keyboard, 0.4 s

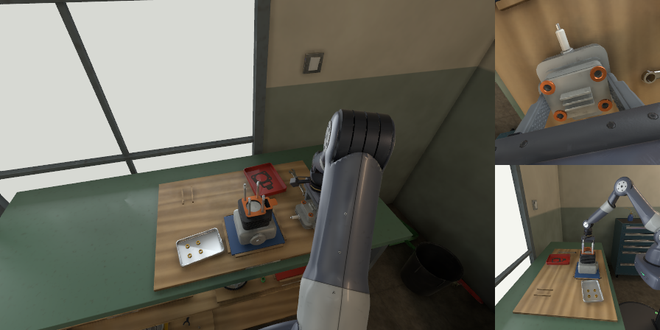R 241 693 549, 0 100 -1, -24 1 97, 78. Base. Camera 757, 0 65 76, 100 0 0

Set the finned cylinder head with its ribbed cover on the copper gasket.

> a2 r44 s1 x10
